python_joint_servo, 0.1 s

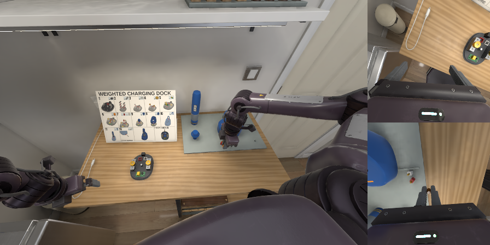R joints 96 77 -118 111 -69 -6 52, 384 -375 84, 0 -1 -100, -94 34 0, 11. L joints 115 67 -132 127 -61 -15 145, 412 268 135, 24 0 -97, 0 -100 0, 110. Torso joints 871. Base. Camera 127 -32 680, 61 -26 -75, -40 -92 0
right.servo_j([1.679, 1.347, -2.051, 1.932, -1.212, -0.113, 0.907])
right.gripper.move(0.011)
left.servo_j([2.002, 1.162, -2.298, 2.219, -1.066, -0.265, 2.532])
left.gripper.move(0.110)
torso.move(0.871)
base.move(0.000, 0.000, 0.000)

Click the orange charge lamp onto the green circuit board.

right.servo_j([1.636, 1.216, -2.017, 1.977, -1.206, -0.130, 1.078])
right.gripper.move(0.000)
left.servo_j([2.003, 1.163, -2.298, 2.219, -1.066, -0.265, 2.531])
